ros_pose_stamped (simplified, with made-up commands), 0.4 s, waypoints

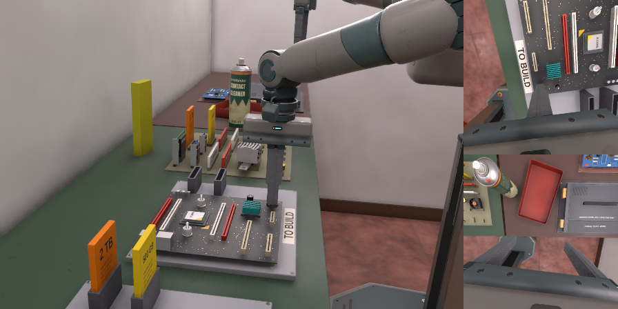R 472 -299 270, 0 0 -100, 0 -100 0, 128. L 400 523 37, 0 1 -100, 99 13 0, 0. Base. Camera 266 1342 411, 25 -91 -33, -96 -27 3
right_pose: {position: {x: 0.4724, y: -0.2987, z: 0.2702}, orientation: {x: -1.000, y: 0.000, z: 0.000, w: 0.001}}
right_gripper: {position: 0.1280}
left_pose: {position: {x: 0.3996, y: 0.5225, z: 0.0365}, orientation: {x: -0.658, y: -0.753, z: -0.004, w: 0.002}}
left_gripper: {position: 0.0000}
base: {forward: 0.0000, left: 0.0000, turn_left: 0.000}

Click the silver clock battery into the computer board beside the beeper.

right_pose: {position: {x: 0.4750, y: -0.2971, z: 0.2700}, orientation: {x: -1.000, y: 0.000, z: 0.002, w: 0.000}}
left_pose: {position: {x: 0.3986, y: 0.5219, z: 0.0313}, orientation: {x: -0.658, y: -0.753, z: 0.001, w: 0.001}}
left_gripper: {position: 0.0002}
base: {forward: 0.0000, left: -0.0001, turn_left: -0.001}
